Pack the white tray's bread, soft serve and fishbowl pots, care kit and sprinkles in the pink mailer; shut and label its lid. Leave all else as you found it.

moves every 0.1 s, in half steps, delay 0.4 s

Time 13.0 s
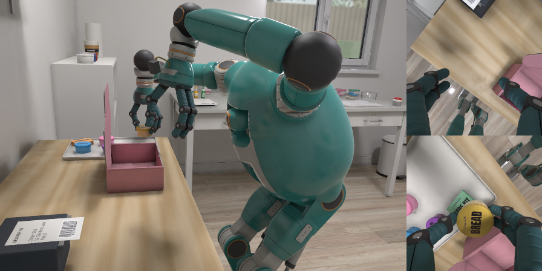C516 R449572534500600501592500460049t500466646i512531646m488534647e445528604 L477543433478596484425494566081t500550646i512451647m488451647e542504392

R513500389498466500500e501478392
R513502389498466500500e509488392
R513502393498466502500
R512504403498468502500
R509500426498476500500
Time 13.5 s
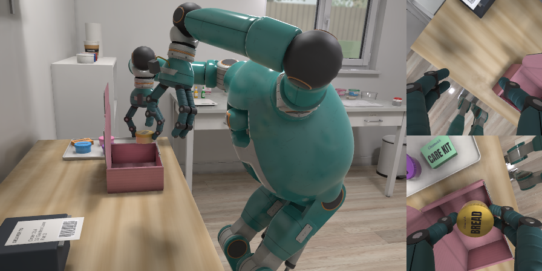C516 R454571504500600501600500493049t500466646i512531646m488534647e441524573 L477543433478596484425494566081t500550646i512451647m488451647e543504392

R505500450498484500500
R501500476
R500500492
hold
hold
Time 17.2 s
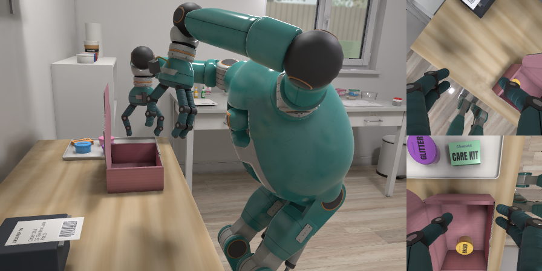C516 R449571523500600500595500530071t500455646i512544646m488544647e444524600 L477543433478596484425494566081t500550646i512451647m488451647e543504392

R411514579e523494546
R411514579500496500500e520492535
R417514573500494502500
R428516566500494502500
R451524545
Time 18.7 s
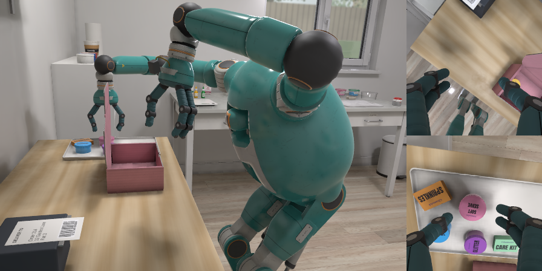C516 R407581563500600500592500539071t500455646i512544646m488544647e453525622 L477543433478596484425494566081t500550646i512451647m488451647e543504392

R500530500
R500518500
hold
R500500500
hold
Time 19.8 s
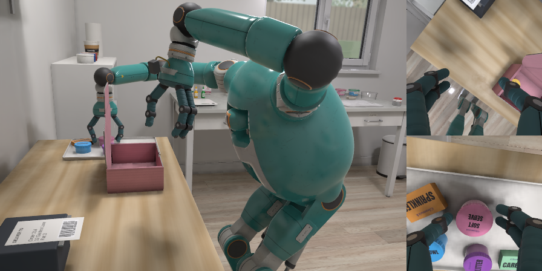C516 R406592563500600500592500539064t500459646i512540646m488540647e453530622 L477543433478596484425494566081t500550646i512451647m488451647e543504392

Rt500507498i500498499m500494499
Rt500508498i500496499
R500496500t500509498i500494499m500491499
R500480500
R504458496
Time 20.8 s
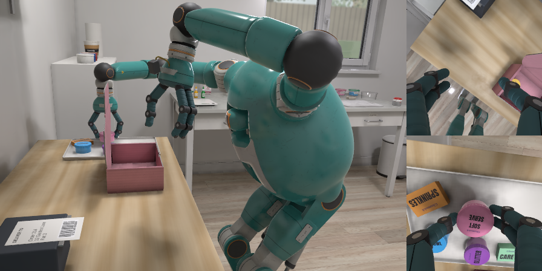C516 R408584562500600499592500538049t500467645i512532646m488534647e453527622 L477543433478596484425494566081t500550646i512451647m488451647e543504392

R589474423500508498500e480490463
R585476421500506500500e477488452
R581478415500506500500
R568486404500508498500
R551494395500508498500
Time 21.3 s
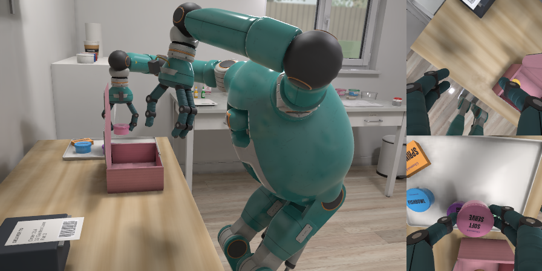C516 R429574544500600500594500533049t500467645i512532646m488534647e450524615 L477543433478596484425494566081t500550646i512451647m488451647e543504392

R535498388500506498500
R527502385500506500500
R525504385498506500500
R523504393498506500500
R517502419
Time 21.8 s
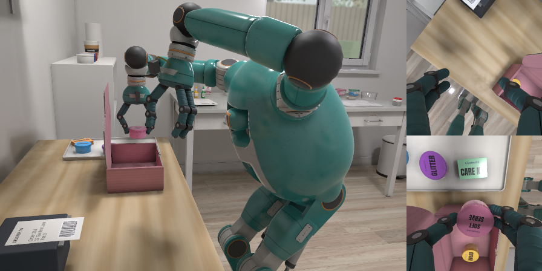C516 R446571517500600501596500527049t500467645i512532646m488534647e442524591 L477543433478596484425494566081t500550646i512451647m488451647e543504392

R511502447500504500500
R506500474
R502500492
R500500500498500502500
hold
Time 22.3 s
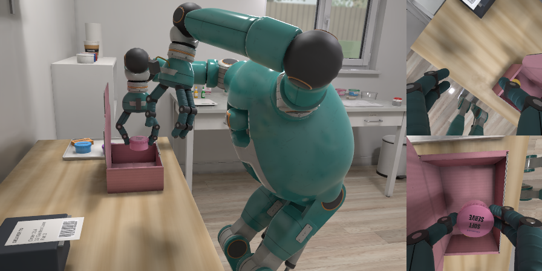C516 R452572492500600501597499522049t500467645i512532646m488534647e442525565 L477543432478596484425494566081t500550646i512451647m488451647e543503392

hold
R494514500
R488532499
R484554499500498498500
R484564499
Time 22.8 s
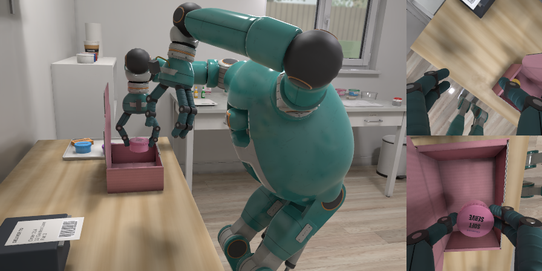C516 R452572491499600500598500522049t500467645i512532646m488534647e443525565 L477543433478596484425494566081t500550646i512451647m488451647e543503392

R490562499
R496554500
R500540500
R500526500
R500512500
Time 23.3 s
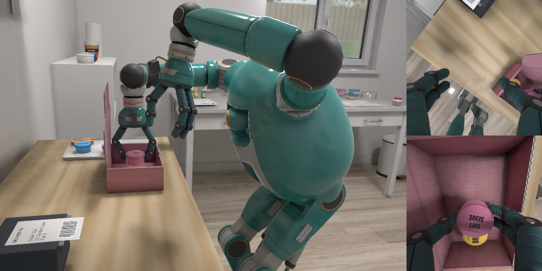C516 R449585491501600500597499523049t500467645i512532646m488534647e443532566 L477543433478596484425494566081t500550646i512451647m488451647e543504392

hold
hold
R500498500t500506500i500496500m500493499
Rt500502500i500499500m500498500
Rt500499500i500501500m500501500
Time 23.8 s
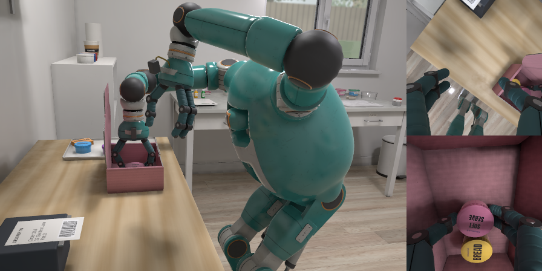C516 R449592491500600500597500523049t500467645i512532646m488534647e443536566 L477543433478596484425494566081t500550646i512451647m488451647e543503392

R500494500t500498500i500502500m500502500
R500478500t500497500i500504500m500503500
R502458502t500496500i500505500m500504500
R507432510t500491500i500510500m500509500
R510414525498502500500m500507500e495448522
R500426558498510500500
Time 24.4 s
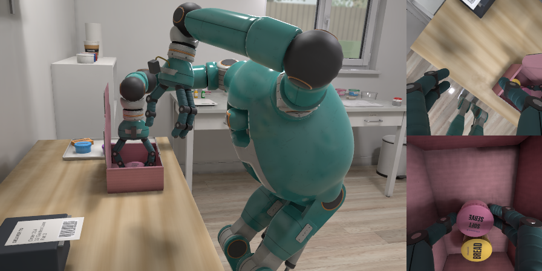C516 R449590491500600500597500523054t500464645i512534646m488536647e443535566 L477543433478596484425494566081t500550646i512451647m488451647e543504392

R490454592500518500500t500498500i500503500m500501500
R481478609502524500500
R477492615500526498500
R469498616500526498500
R459500610502526500500
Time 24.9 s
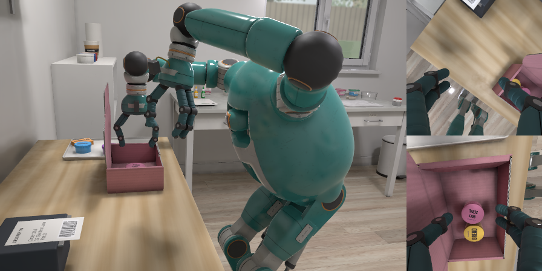C516 R449572503500600499599501516071t500455645i512543646m488544647e441524578 L477543432478596484425494566081t500550646i512451647m488451647e543504392

R438508592502528500500
R415514575500528498500
R396518556500526498500
R387518539502526500500
R384516521502526502500
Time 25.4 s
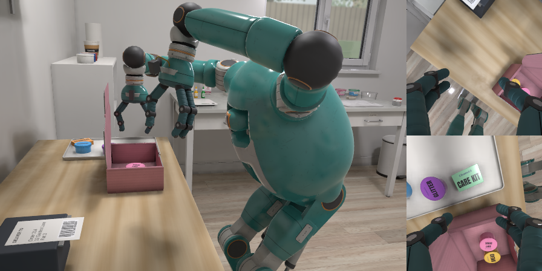C516 R438571533500600499600500490071t500455645i512544646m488544647e446523607 L477543433478596484425494566081t500550646i512451647m488451647e543504392

R383514509500526502500e483504457
R388512499500524502500e479502443
R398512494500522502500
R430520492500516502500
R462526494502508502500
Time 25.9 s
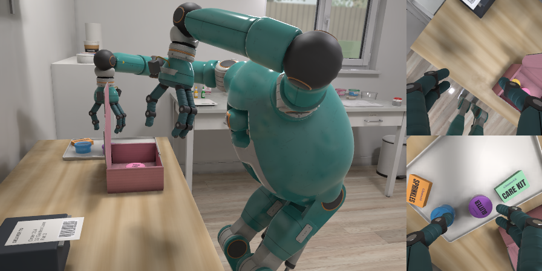C516 R408576542501600499594499466071t500455645i512544646m488544647e446525606 L477543433478596484425494566081t500550646i512451647m488451647e543504392

R484518497
R496506498500500502500
hold
hold
hold
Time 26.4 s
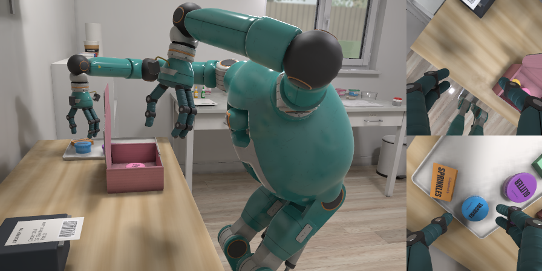C516 R391581541501600500589499454071t500455645i512544646m488544647e443527595 L477543433478596484425494566081t500550646i512451647m488451647e543504392

hold
R504512500
R506524500
R506534500
R504538500
R502536498
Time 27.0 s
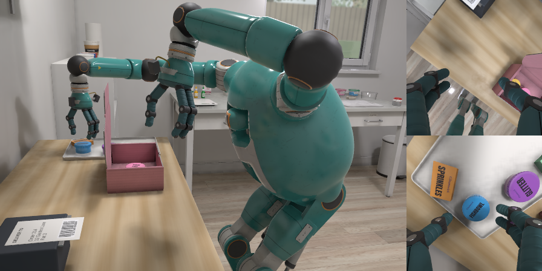C516 R392582541500600500589500455071t500455645i512544646m488544647e443528596 L477543433478596484425494566081t500550646i512451647m488451647e543504392

R500530500
R498516500
hold
hold
Rt500504500i500496500m500496500
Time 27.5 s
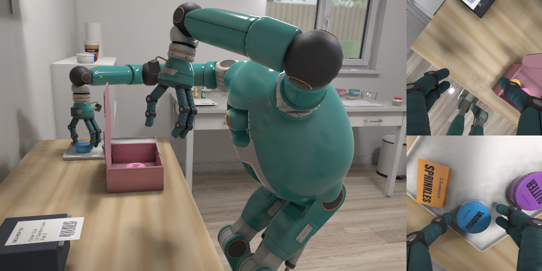C516 R393591541500600500589500455071t500455645i512544646m488544647e443532597 L477543433478596484425494566081t500550646i512451647m488451647e543504392

Rt500512500i500488500m500488500
Rt500512500i500488500
Rt500512500i500488500m500488500
Rt500500499i500501500m500500499
Rt500502499i500501500m500498499
Rt500506498i500498499m500495498
Rt500508499i500496499m500494499
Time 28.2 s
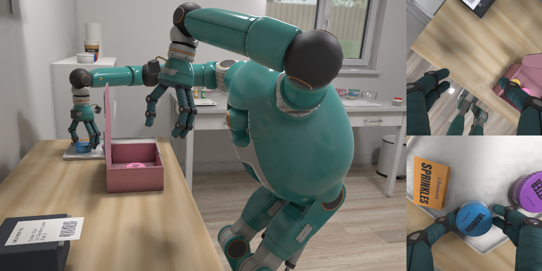C516 R392592541500600500589500455053t500465646i512534647m488535647e443533597 L477543433478596484425494566081t500550646i512451647m488451647e543504392

R500496500t500509499i500494499m500492499
R500480500m500491499
R504460500i500494499
R524442497500494500500t500509498
R548434495502486500500
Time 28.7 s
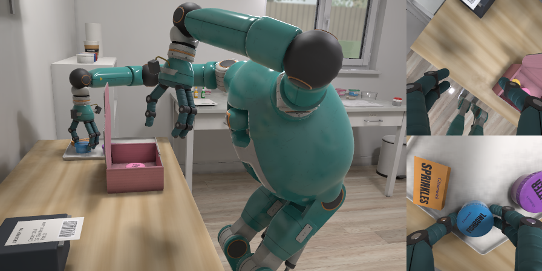C516 R392592541500600500589500455051t500466645i512532646m488535646e443532597 L477543433478596484425494566081t500550646i512451647m488451647e543504392

R579442491502478500500
R603458486500474500500
R613474483500470498500
R616480477500470498500
R616484471500470498500
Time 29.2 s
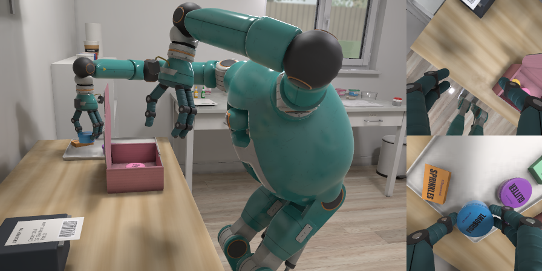C516 R400578540500600500592501461050t500466645i512531646m488534646e445526602 L477543433478596484425494566081t500550646i512451647m488451647e543504392

R612486465500468498500e498488494
R600492442500466498500
R579496417500466498500
R552500401500468498500
R532504400500472498500
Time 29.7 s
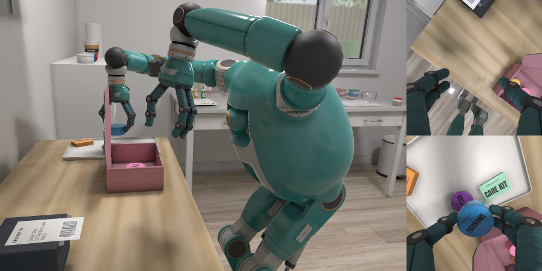C516 R431572535499600500599501488050t500466645i512531646m488535646e446523607 L477543433478596484425494566081t500550646i512451647m488451647e543504392

R519504419500478498500
R511502445500486500500
R506502472
R502502492498498500500
R500500500
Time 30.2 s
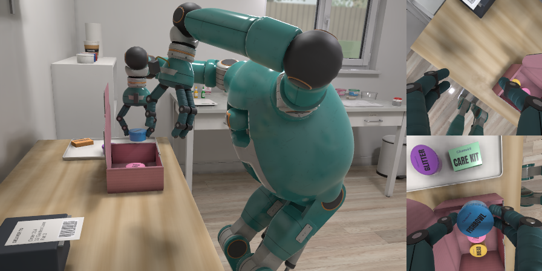C516 R447571512500600501598500517050t500466645i512531646m488535646e441525584 L477543432478596484425494566081t500550646i512451647m488451647e543504392

hold
R498502500
R494514498
R490532497
R488552497500498500500
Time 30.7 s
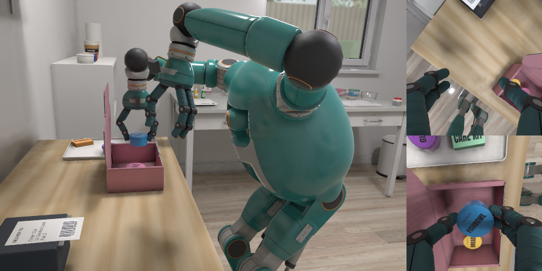C516 R448572507500600500598500522050t500466645i512531646m488535646e441525580 L477543433478596484425494566081t500550646i512451647m488451647e543504392

R486564495
R490562497
R496554500
R498538500
R500524500
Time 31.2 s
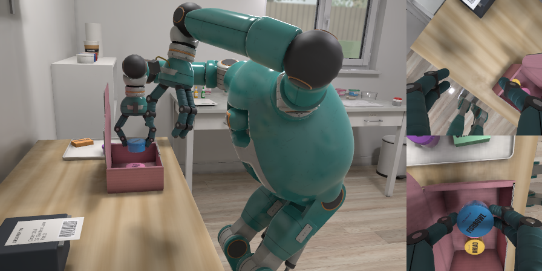C516 R446580506500600500597500523050t500466645i512531646m488535646e441531580 L477543433478596484425494566081t500550646i512451647m488451647e543504392

R500512500
hold
hold
hold
Rt500504500i500498500m500496500
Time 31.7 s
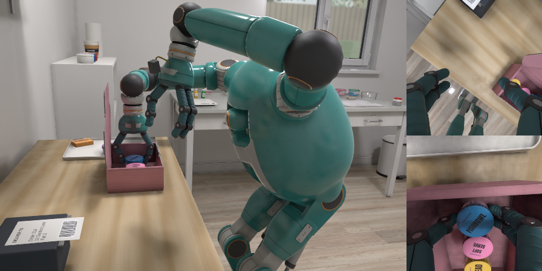C516 R445592506500600500597500523050t500466645i512531646m488535646e442536581 L477543433478596484425494566081t500550646i512451647m488451647e543504392

R500498500t500499500i500499500m500499500
Rt500498500i500502500m500501500
R500494500t500498500i500503500m500503500
R502482500t500497500i500504500m500504500
R502464502t500496500i500506500m500505500
R506440506m500502500
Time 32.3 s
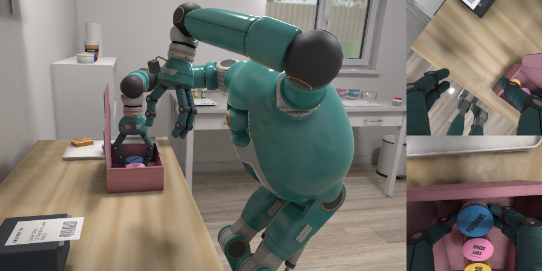C516 R445592506500600500597500523052t500464645i512532646m488535647e442536581 L477543433478596484425494566081t500550646i512451647m488451647e543504392

R509422517500504500500e499452514
R506426534500522500500
R503442550500544498500
R496468560500560498500
R490488560500566500500
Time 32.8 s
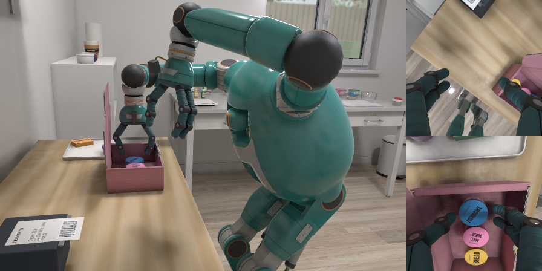C516 R446579507500600500598500522061t500460645i512538646m488540647e441529582 L477543432478596484425494566081t500550646i512451647m488451647e543503392

R488504559500570498500
R486510559500570498500
R486516557500570500500
R486520557500570500500
R485522555500570500500
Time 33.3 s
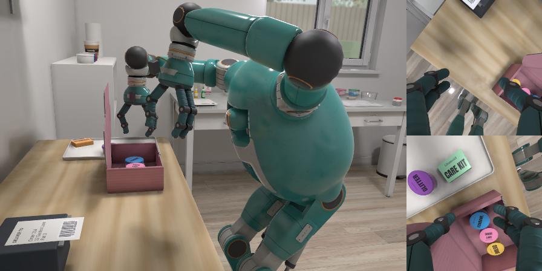C516 R445571523500600500595500468062t500460645i512539646m488540647e443524597 L477543433478596484425494566081t500550646i512451647m488451647e543503392

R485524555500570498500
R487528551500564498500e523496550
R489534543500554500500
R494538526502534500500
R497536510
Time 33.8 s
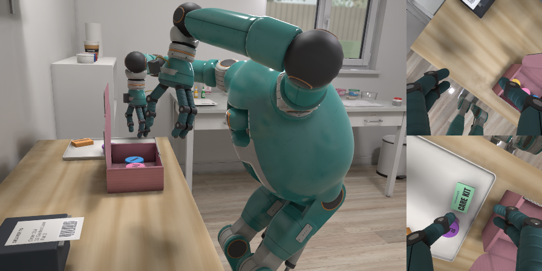C516 R441577538500600499554499416062t500460645i512539646m488540647e449524613 L477543433478596484425494566081t500550646i512451647m488451647e543503392

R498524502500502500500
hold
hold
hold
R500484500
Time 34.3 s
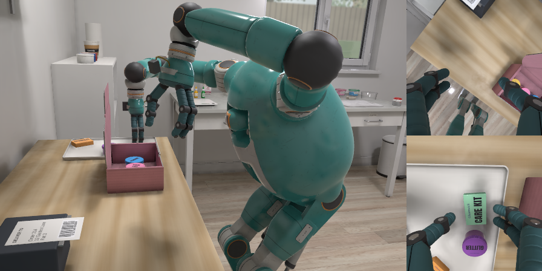C516 R439585545500600500530500405062t500460645i512539646m488540647e452526619 L477543432478596484425494566081t500550646i512451647m488451647e543504392

R496468506
R484468527
R473482546
R473502544502498500500
R482514529
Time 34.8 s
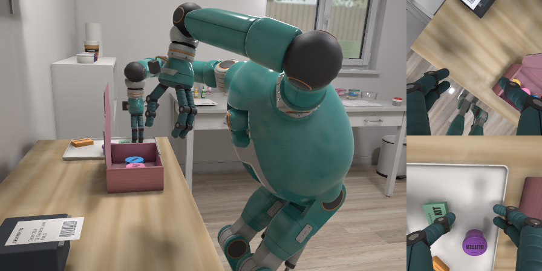C516 R439582545500600500530500405062t500460645i512539646m488540647e452524619 L477543432478596484425494566081t500550646i512451647m488451647e543504392

R493512514
hold
R500500500
hold
hold
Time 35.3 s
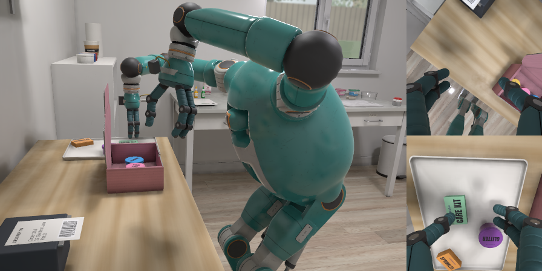C516 R433582554500600500531500405062t500460645i512539646m488540647e456523625 L477543433478596484425494566081t500550646i512451647m488451647e543504392

R496492506
R491484513
R484488531
R477498541498502500500
R482510535
R489516521
R496512508
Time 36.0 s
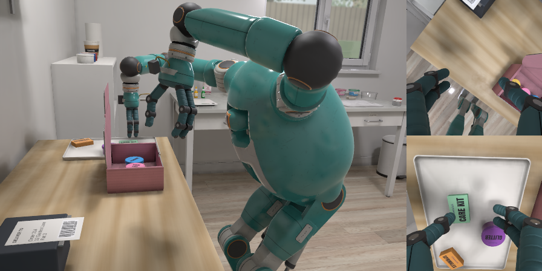C516 R432580556500600500531500405062t500460645i512539646m488540647e458521627 L477543432478596484425494566081t500550646i512451647m488451647e543504392

hold
hold
hold
R500502500
R500506500
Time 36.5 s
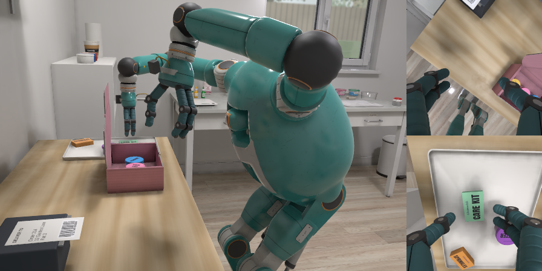C516 R429582562500600500530500405062t500460645i512539646m488540647e460521631 L477543433478596484425494566081t500550646i512451647m488451647e543504392

R500510500
R500510500500498500500
R500508498
R500508498
R500510500
R500510502
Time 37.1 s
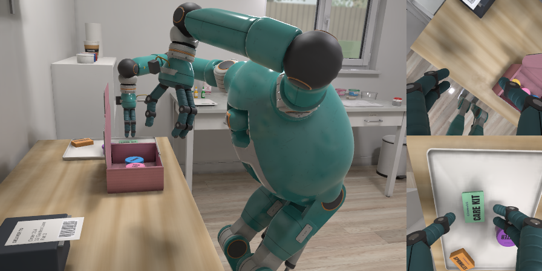C516 R429584563500600500530500405062t500460645i512539646m488540647e460522631 L477543433478596484425494566081t500550646i512451647m488451647e543504392

R500510500502498500500
R500510500
R500510500
R500510502
R500510502
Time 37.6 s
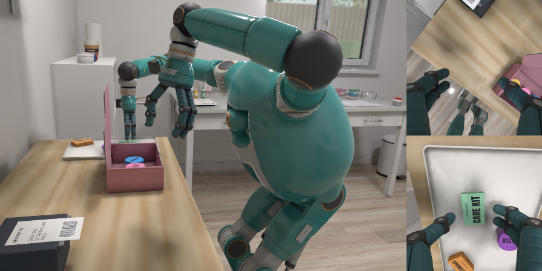C516 R429586563500600500531500405062t500460645i512539646m488540647e460523630 L477543433478596484425494566081t500550646i512451647m488451647e543504392

R500510500
R500510498
R500510500
R500510500
R500510500
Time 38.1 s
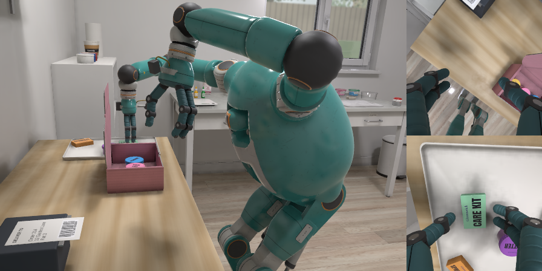C516 R429589563500600501531500405062t500460645i512539646m488540647e460524630 L477543433478596484425494566081t500550646i512451647m488451647e543504392

R500510500e500496500
R500510500
R500510500
R500512500
R500510500
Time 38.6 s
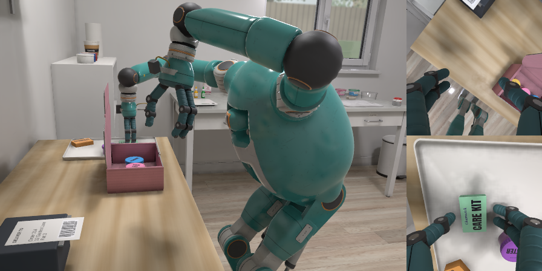C516 R429592562500600500531500405062t500460645i512539646m488540647e459525630 L477543433478596484425494566081t500550646i512451647m488451647e543504392

R500510500
R500500500
hold
hold
hold
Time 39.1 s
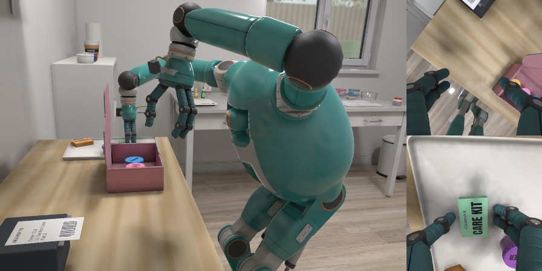C516 R429594562500600500531500405062t500460645i512539646m488539646e459525630 L477543433478596484425494566081t500550646i512451647m488451647e543504392

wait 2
Rt500502500i500498500m500498500
Rt500510500i500490500m500490500
Rt500512500i500488500m500488500
Rt500512500i500488500m500488500
Rt500502500i500499500m500499500
Rt500504499i500498500m500498500
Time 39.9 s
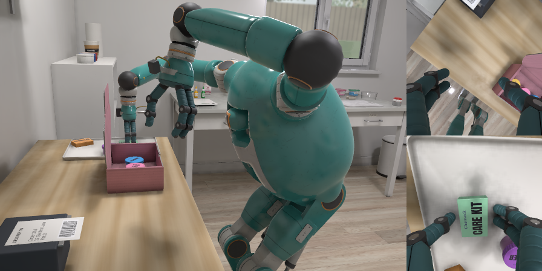C516 R429594562500600500531500405060t500461645i512538646m488539646e459525630 L477543433478596484425494566081t500550646i512451647m488451647e543504392

Rt500508498i500495499m500496499
Ri500493499m500494499
Rt500509498i500492499m500492499
R500486500
R500466500
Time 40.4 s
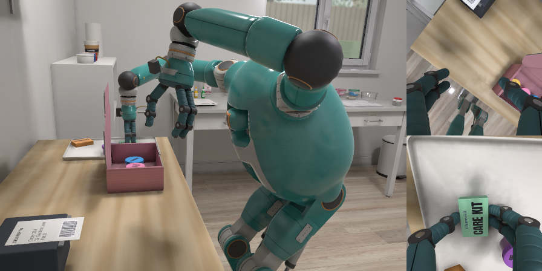C516 R429594562500600500531500405042t500470646i512530647m488530647e459525630 L477543433478596484425494566081t500550646i512451647m488451647e543504392

R505448488500492500500
R514436469500482500500
R526442439500468500500
R535458412500452500500
R540470396500444500500
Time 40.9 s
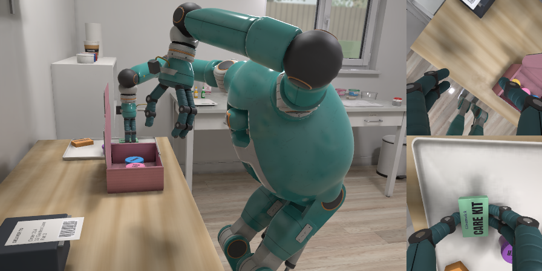C516 R429589562500600500532500405040t500471645i512528647m488529647e459523630 L477543433478596484425494566081t500550646i512451647m488451647e543504392

R543472394500442500500e453502413
R543474394500442500500
R541476392500442500500
R535486390500442498500
R531494388500442500500
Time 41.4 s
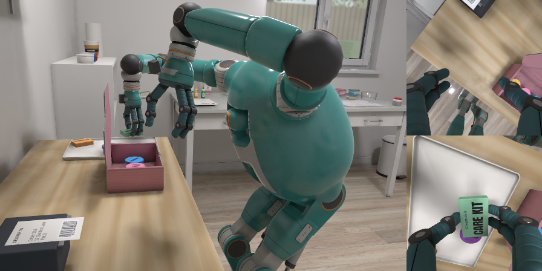C516 R437577541500600500566500425040t500471645i512528647m488529647e449523613 L477543433478596484425494566081t500550646i512451647m488451647e543503392

R529500388498444500500
R527504387498444500500
R525506389500444500500
R523506393500446500500
R519504413498456500500
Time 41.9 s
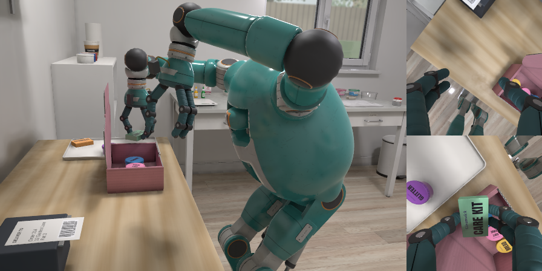C516 R448572511500600501596500472040t500471645i512528647m488529647e441525582 L477543433478596484425494566081t500550646i512451647m488451647e543503392

R514504441498470502500
R506502468498484502500
R503500488
hold
hold
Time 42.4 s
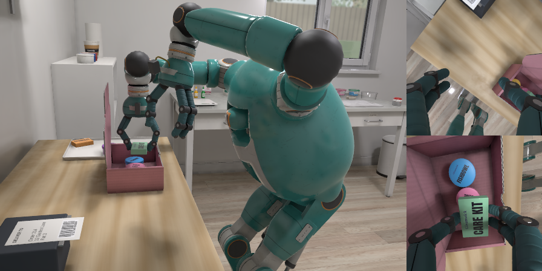C516 R454574484500600501598500518040t500471645i512528647m488529647e444526557 L477543432478596484425494566081t500550646i512451647m488451647e543503392

R492516500
R486532499
R482544499
R482550499
R490542497
